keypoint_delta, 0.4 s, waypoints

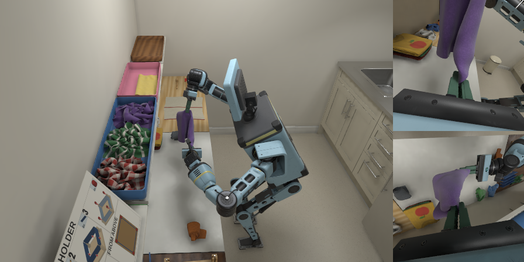R -40 965 1414, -23 88 -42, 17 -38 -91, 6. L -12 1159 1298, -4 40 91, 100 -1 5, 4. Base. Camera 1348, 1 62 78, 100 -2 0

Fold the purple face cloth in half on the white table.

R500511526508500496497492489 L506439479501540479492539478 B500500500
